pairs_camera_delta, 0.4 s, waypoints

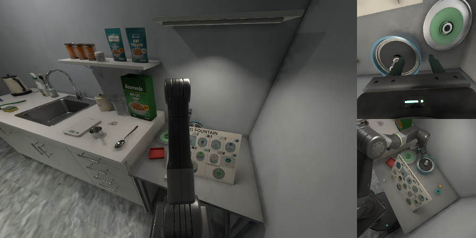R 44 24 959, 0 82 57, -95 -18 26, 64. Base. Camera 720, 0 -82 -57

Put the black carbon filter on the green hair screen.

position x=+76 y=-13 z=+1 rotation rx=+0.0 ry=+0.1 rz=-0.2 | base forward=+0 left=+0 turn_left=+0.0
